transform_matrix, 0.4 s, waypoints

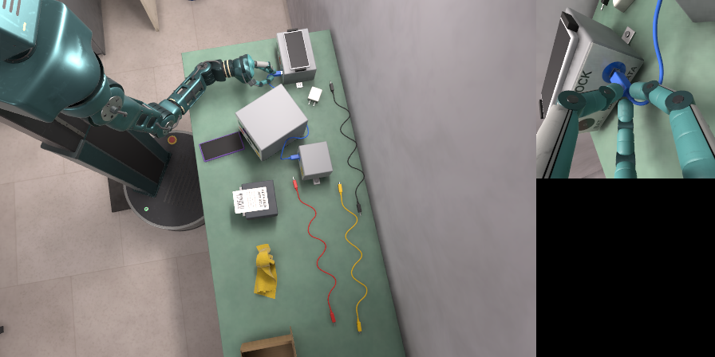R 404 418 46, 75 38 -54, -49 -24 -84, 9, tips 0 -12 153, 12 7 153, -11 6 153. Base. Camera 586 -197 1253, -6 19 -98, 96 29 0
matrix: 0.448 -0.488 0.750 0.404 -0.894 -0.243 0.376 0.418 -0.001 -0.839 -0.545 0.046; gripper: 0.009; thumb: 0.000 -0.012 0.153; index: 0.012 0.007 0.153; middle: -0.011 0.006 0.153
base: 0.000 0.000 0.000

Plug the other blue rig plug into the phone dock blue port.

matrix: 0.448 -0.488 0.749 0.409 -0.894 -0.242 0.377 0.420 -0.002 -0.839 -0.545 0.046; gripper: 0.005; thumb: 0.000 -0.011 0.152; index: 0.009 0.005 0.151; middle: -0.007 0.004 0.152
